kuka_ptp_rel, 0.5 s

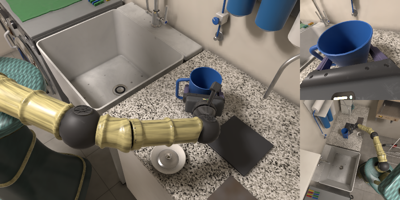R joints 26 88 66 49 4 62 -99, 739 137 399, 7 94 -35, 100 -8 0, 99. Torso joints 693. Camera 613 -412 1005, -7 63 -78, 100 9 -1

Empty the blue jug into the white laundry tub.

PTP_REL {A1 4.58, A2 -5.04, A3 1.06, A4 16.10, A5 1.52, A6 -12.17, A7 2.13}
GRIP(89.2)
